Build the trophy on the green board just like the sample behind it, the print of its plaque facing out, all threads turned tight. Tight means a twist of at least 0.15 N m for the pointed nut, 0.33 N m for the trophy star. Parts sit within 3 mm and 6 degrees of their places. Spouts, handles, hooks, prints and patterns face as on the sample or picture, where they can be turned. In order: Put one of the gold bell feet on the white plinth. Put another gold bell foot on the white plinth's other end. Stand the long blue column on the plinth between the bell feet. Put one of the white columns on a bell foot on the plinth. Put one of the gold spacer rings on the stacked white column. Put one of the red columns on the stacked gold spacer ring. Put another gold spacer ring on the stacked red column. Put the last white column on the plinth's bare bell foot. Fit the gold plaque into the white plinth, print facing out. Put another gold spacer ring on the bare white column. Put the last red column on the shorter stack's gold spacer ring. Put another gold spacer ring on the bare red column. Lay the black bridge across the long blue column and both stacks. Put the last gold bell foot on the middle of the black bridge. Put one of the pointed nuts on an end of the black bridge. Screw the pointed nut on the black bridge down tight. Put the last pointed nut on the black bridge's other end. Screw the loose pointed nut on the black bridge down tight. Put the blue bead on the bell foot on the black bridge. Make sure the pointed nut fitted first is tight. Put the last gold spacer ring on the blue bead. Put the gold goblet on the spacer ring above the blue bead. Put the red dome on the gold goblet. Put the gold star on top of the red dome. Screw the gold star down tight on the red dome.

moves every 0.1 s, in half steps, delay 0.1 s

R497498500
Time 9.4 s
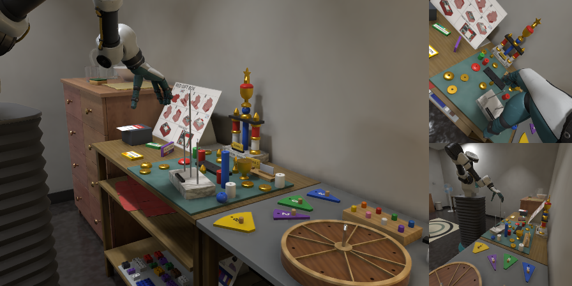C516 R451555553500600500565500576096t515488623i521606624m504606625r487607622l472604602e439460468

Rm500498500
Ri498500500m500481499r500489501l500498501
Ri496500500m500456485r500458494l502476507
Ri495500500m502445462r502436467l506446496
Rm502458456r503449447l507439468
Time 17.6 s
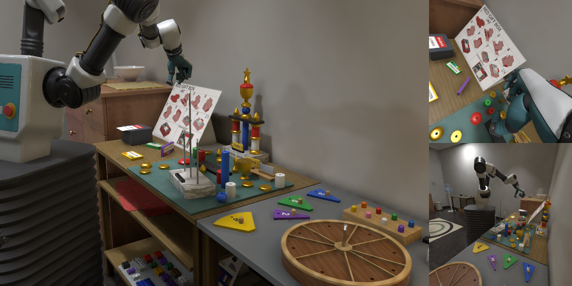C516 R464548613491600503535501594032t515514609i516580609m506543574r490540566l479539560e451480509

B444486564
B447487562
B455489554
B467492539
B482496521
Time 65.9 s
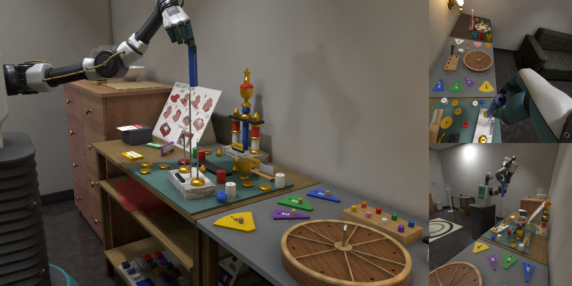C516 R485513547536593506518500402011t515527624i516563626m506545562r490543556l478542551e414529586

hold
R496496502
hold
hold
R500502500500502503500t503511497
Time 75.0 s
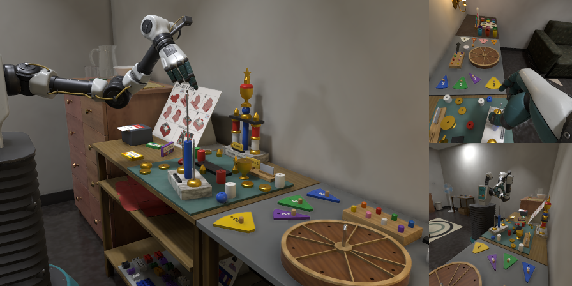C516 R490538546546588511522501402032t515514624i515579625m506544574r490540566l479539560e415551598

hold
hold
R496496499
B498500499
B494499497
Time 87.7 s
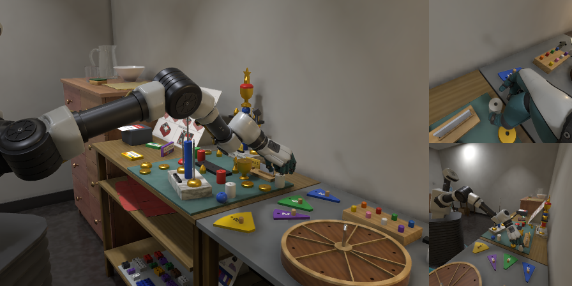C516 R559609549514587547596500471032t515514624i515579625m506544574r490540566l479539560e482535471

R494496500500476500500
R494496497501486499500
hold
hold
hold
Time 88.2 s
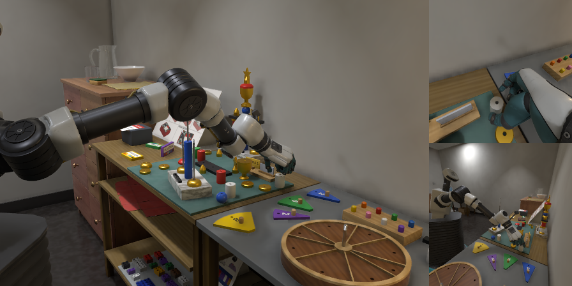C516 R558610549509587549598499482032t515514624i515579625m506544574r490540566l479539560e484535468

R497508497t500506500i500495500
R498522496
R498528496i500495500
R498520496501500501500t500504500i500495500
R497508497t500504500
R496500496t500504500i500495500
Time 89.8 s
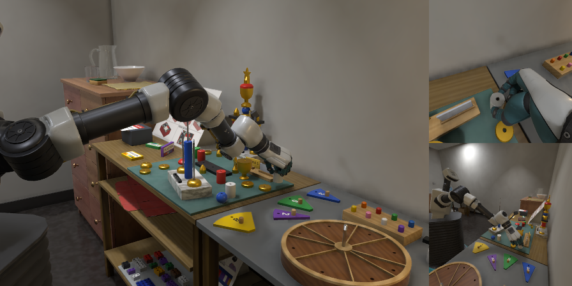C516 R554607548508587549599500483013t515527624i516567625m506544571r490540563l479539557e486532460

R413426473500494500500t502516496m500500497r500500497l500500498
R410430473500494500500m500500497r500500497l500500498
R409430475499494501500
R410430473499492501500m500500497r500501497l500501498
R410430473500492500500
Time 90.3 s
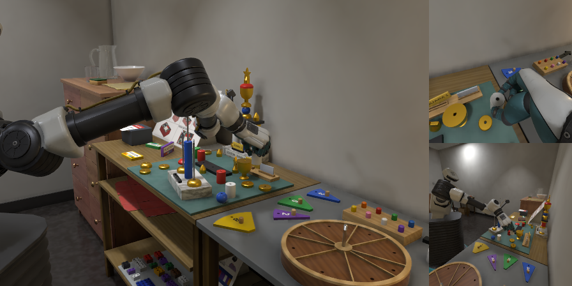C516 R534590542506586550599500487013t515527624i516567625m506544566r490540559l479540553e491529440

R408434472500492500500
R406436472500494500500m500501498r499501499l500501499
R404438471499494501500
R404438471499494501500
R404444471499492501500r500502499
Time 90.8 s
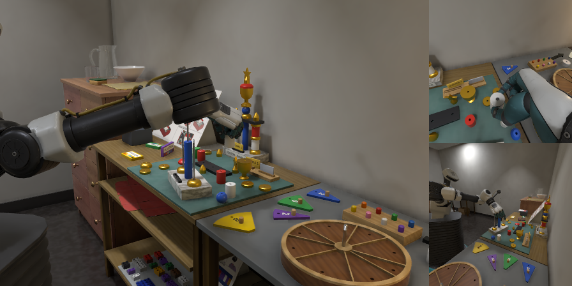C516 R511574536503586550600500493014t515527624i516567625m506545563r490541557l478542552e492529430

R401450471500492500500
R407466473500492500500
R420488477499494501500
R443504485499496501500
R469504493
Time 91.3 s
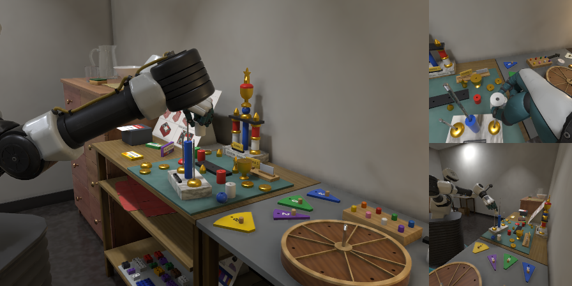C516 R490567529500586550600500499014t515527624i516567625m506545563r490543556l478542551e488521427

hold
hold
hold
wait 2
R499496501
hold
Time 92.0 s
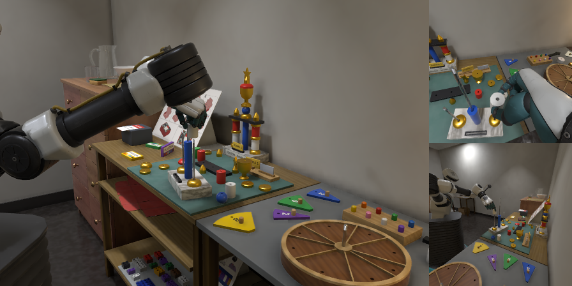C516 R488568529500586550600501499014t515527624i516567625m506545563r490543556l478542551e488520427

hold
hold
R498504496
R500512494501498499500
R500524497
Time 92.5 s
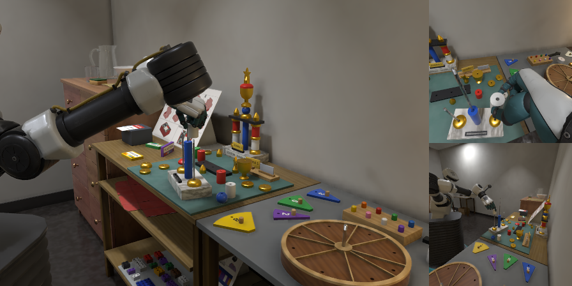C516 R488569529500586550600500499014t515527624i516567625m506545563r490543556l478542551e490523427

R500534497
R499552499
R496570499
R496582499
R497584497
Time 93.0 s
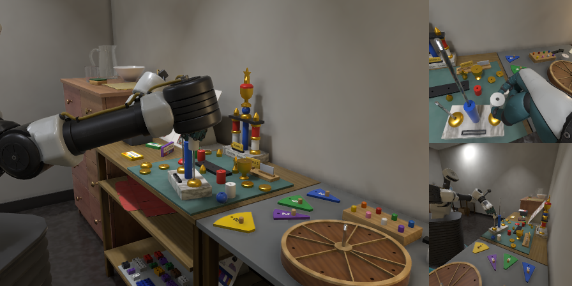C516 R488582529500586551600500500014t515527624i516567625m506545563r490543556l478542551e495540429

R499582499
R499578499
R499560499
R497538497
R499516499
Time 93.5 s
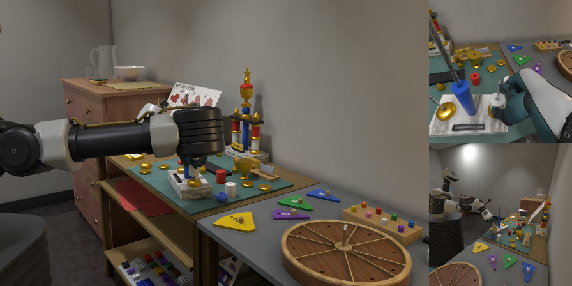C516 R489600529500586551600500500014t515527624i516567625m506545563r490543556l478542551e496549431

hold
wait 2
Rt501508498i501492498
R497498500t500501500i500499500
R497496500t500498500i500502500
R497488497t500496500i500504500
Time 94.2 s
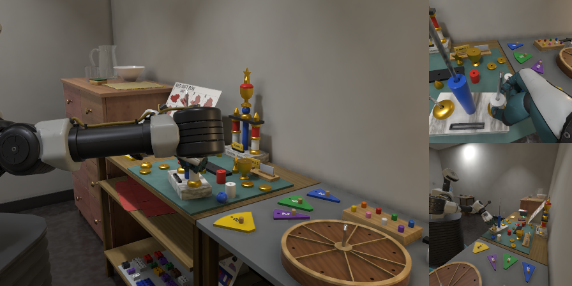C516 R489602529500586551600500500016t515526624i515568625m506545563r490543556l478542551e496548432

R500458492500502500500t500489500i500510500m500499503r500499502l500499502
R500426489500504500500t500484500i500516500m500499507r500497503l500498504
R506402500500504500500t500488500i500512500m500498507r500498506l500499503
R511396518m500500506r500499504l501498503
R522410535m500500505l501498503
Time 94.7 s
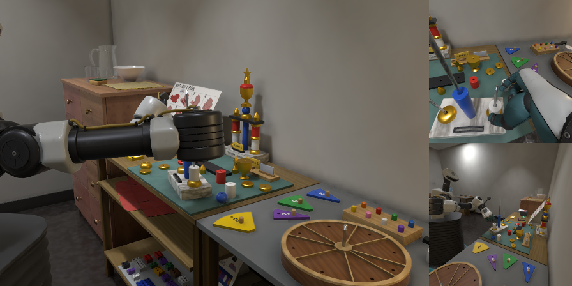C516 R490588529501586551600500498038t515510624i515584625m506543570r490540560l478540555e495540430

R534436543r500500502
R554474542500498500500r500500502l500500502
R573504539503494500500m500500501r500500502
R589534528503492500500r500500502l500500501
R597554517501490499500r500500502l501500501
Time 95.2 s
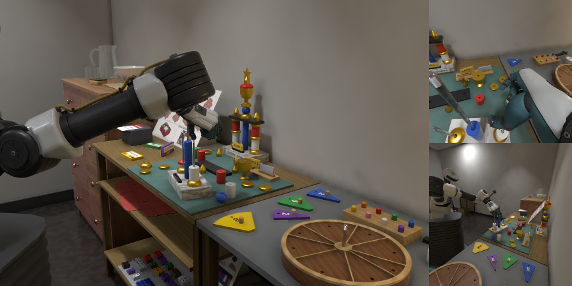C516 R502580539500586551600500500039t515509624i515584625m506543574r490540564l478538558e492529434

R596566508500490500500r500500502
R595572504500490500500l500501501
R591576503501490499500
R589578501500488497500
R589580501499488499500
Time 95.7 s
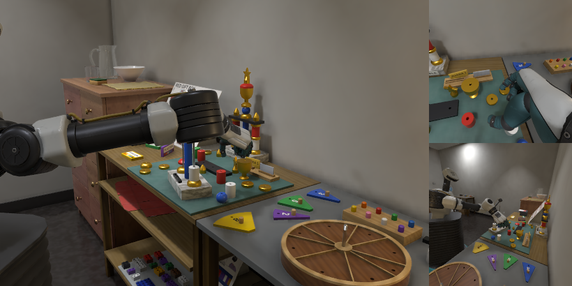C516 R525597541495586551600501509039t515510624i515584625m506543574r490540566l478539559e496543434

R589578501499490499500
R579570500499492499500
R562556501501494499500
R537532499501496499500
R513512498
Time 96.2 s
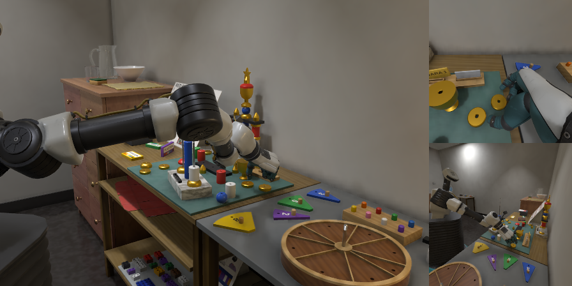C516 R545615542491587549599500517039t515510624i515584625m506543574r490540566l478539559e494541445

hold
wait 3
R498496496
hold
hold
R497494494
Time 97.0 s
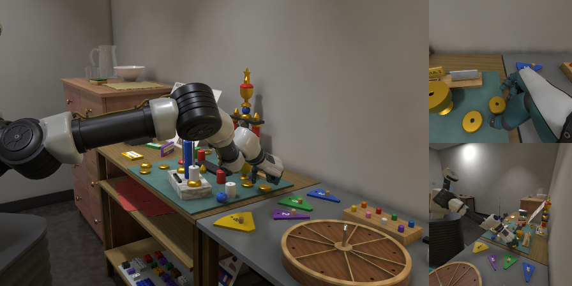C516 R546616542492587549598500517039t515510624i515584625m506543574r490540566l478539559e494541445

hold
hold
hold
R499508499t500505500i499495500
R499522499
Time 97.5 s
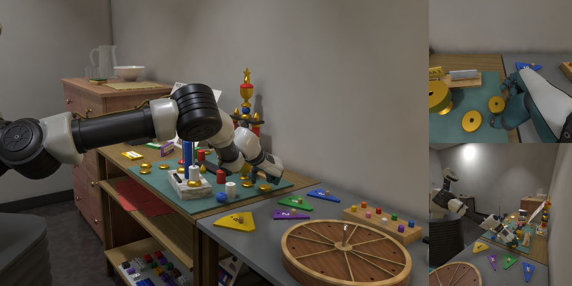C516 R546616542492587549598500517038t515510624i515583625m506543574r490540566l478539559e494542445

R499526499i500495500
R497520497500498500500t500504500i500495500
R497510497i500495500
R497504497500500500500t500504500i500495500
Ri500495500
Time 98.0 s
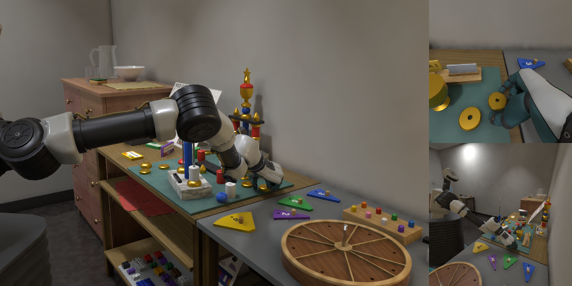C516 R546621542491587549598500518030t515515624i515576625m506543574r490540566l478539559e493543448

Rt499504500i500495500
Rt500505500i500495500
Ri500494500
Ri500494500
Rt499505500i500493500
Rt499505500i500492500
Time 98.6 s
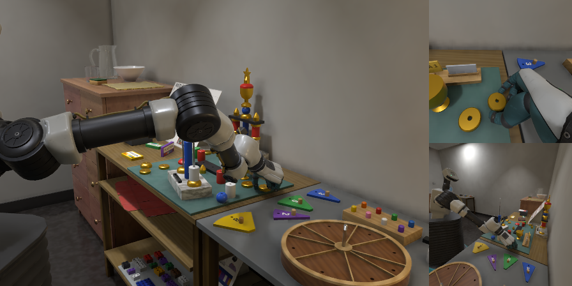C516 R546621542492587549598499518025t516518625i515573626m506543574r490540566l478539559e493543448

R490486496t499505500i500491499
R483460495t500503499i501493498
R469430493500504500500t501509498i502489497m500500499r500500499l501500499
R444410489500506500500t502514497i502487497m500500497r500500497l501500497
R423408486500508500500t501512498i501490498
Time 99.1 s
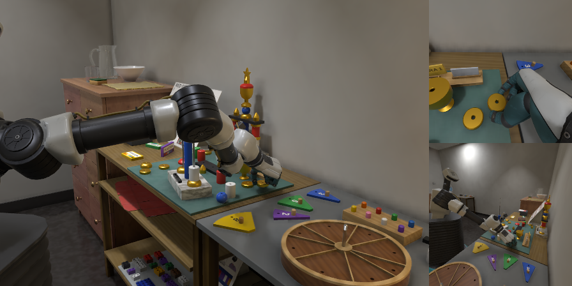C516 R542613542492587549599500516022t515519624i515570625m506543574r490540565l479539559e495542439

R415412483500508500500t501513498i501488498m500500497r500500497
R415416483500508500500t501514498i501486497m500500497r500500497l501500498
R415416483500506500500t502516497i502485496m500500497l501501498
R414418480500506500500t502517496i502483495m500500497r500500497l500501498
R412420478500508500500m500500497r500500497l500500498
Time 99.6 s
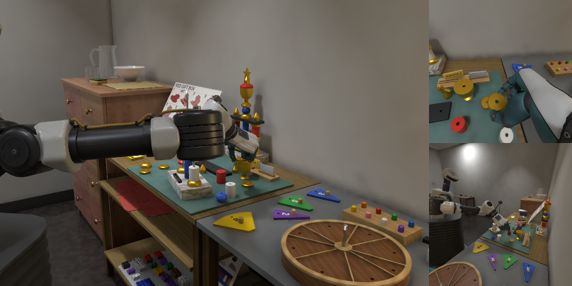C516 R523592538496586550600499510021t515520624i515569626m506543568r490540561l479540555e497552429

R410422476499508501500i502484496m500500497l500500498
R409424475499508501500m500500497r500501497l500501498
R408430472500506500500
R407442471500506500500m500501498l500501499
R416464473500506500500
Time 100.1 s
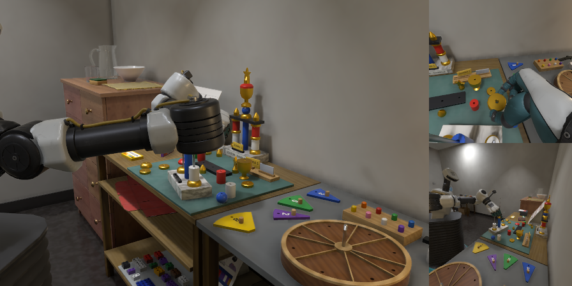C516 R501575533499586550600500504021t515520624i515569626m506544564r490541557l479541552e495539428

R430488476500506500500r499501499l500501499
R453506483499504501500
R476506491t502515497i502486496m500501499r499501499
Rt502510499i501491498r500502499
Rt502508499i501493499r500501500
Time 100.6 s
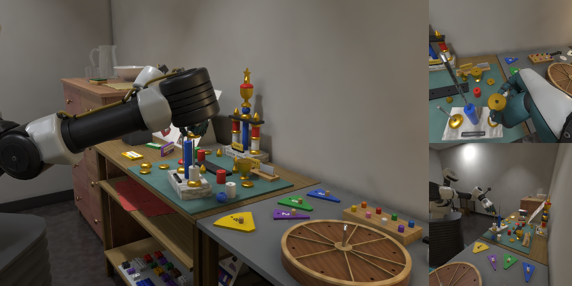C516 R489574528500587550600500500022t516520624i515569626m506545563r490542556l478542551e492531428

Rt501508499m500500501
Rr500500501l500499501
hold
R497496500
R497494503
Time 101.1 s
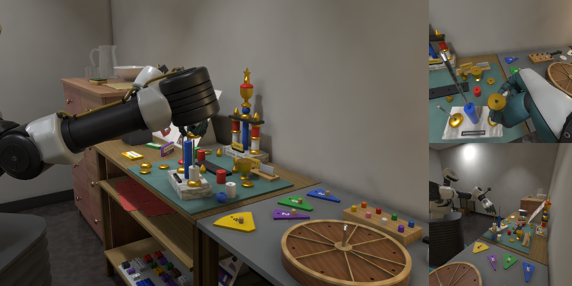C516 R489574529500587550600500500023t516519624i515570626m506545563r490543557l478541552e492530428

hold
R497496500
hold
hold
R499504499
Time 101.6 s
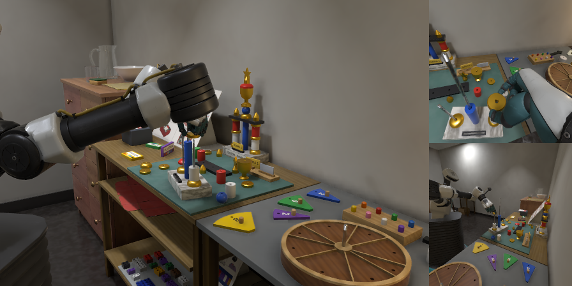C516 R489574529500587550600500500023t516519624i515570626m506545563r490543557l478541552e492529428

R500514497500500503500
R500524497
R499530499
R497546497
R496562499
